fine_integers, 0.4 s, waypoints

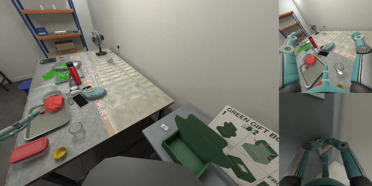R 126 -778 24, 52 -42 -74, 4 -86 51, 37, tips 0 -9 148, 8 4 147, -53 31 146. L 289 482 371, 100 -1 -7, 0 -99 15, 142, tips 0 82 147, 71 -41 147, -71 -41 147. Base. Head 6 41. Camera 103 8 680, 75 8 -66, 10 -99 0
12580,-77808,2412,25312,2411,6989,3654,0,-852,14812,752,426,14707,-5340,3081,14647,28877,48213,37137,22126,1542,20595,14210,0,8201,14657,7110,-4102,14653,-7110,-4103,14653,0,0,0,1002,7201

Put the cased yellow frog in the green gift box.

13304,-78088,1863,26713,4957,4856,3594,0,-847,14845,668,358,14710,-5330,3064,14645,28924,48168,37145,22152,1547,20567,14210,0,8202,14656,7112,-4103,14652,-7111,-4104,14652,-1,-4,0,1009,7200
